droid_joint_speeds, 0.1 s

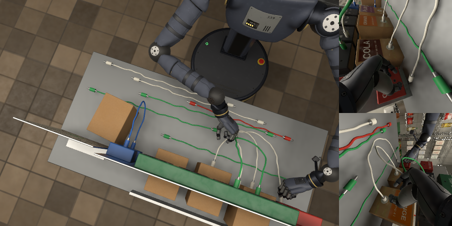R joints 57 26 -72 104 32 -48 -25, 579 37 120, 73 -1 -68, 1 100 0, 14, tips 16 26 124, 15 67 125, 7 43 74, -10 40 66, -21 39 60. L joints 54 48 -54 56 111 -42 -117, 718 381 68, 71 12 -70, -16 99 1, 15, tips 15 -26 124, 15 -69 125, 7 -43 75, -10 -40 66, -21 -39 60. Torso joints 608. Base. Camera 733 -136 1345, -15 -7 -99, -34 94 -2

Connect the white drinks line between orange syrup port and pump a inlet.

[0.00, 0.01, 0.00, 0.02, -0.01, -0.01, 0.01, 0.86, 0.000, 0.000, 0.000, 0.000, 0.000, 0.000, 0.000, 0.000, 0.000, 0.000, 0.000, 0.000, 0.000, 0.000, 0.000, -0.05, -0.27, 0.08, -0.42, -0.04, 0.18, -0.18, 0.84, 0.000, 0.000, 0.000, 0.000, 0.000, 0.000, 0.000, 0.000, 0.000, 0.000, 0.000, 0.000, 0.000, 0.000, 0.000, 0.000, 0.000, 0.000, 0.00]
